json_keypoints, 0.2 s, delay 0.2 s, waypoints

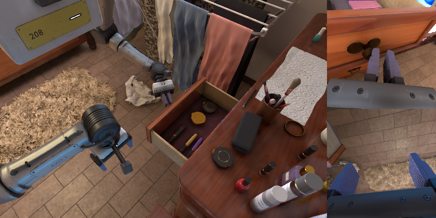R 387 -102 197, 0 0 -100, 0 -100 0, 94. L 304 246 53, 84 -49 -24, -50 -87 0, 12. Base. Camera 670 -190 782, -39 44 -81, 74 68 1
{"right": {"points": [387.4, -102.4, 316.8, 387.2, -45.4, 196.8, 387.2, -159.4, 196.8]}, "left": {"points": [203.3, 304.7, 81.9, 296.2, 232.5, 53.3, 312.1, 260.0, 53.3]}, "base": [0.0, 0.0, 0.000]}

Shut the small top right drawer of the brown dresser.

{"right": {"points": [390.2, -102.3, 318.1, 390.2, -45.3, 198.1, 390.2, -159.3, 198.1]}, "left": {"points": [227.5, 303.7, 81.8, 320.9, 232.0, 53.3, 337.1, 260.7, 53.3]}, "base": [-0.1, 0.0, 0.000]}
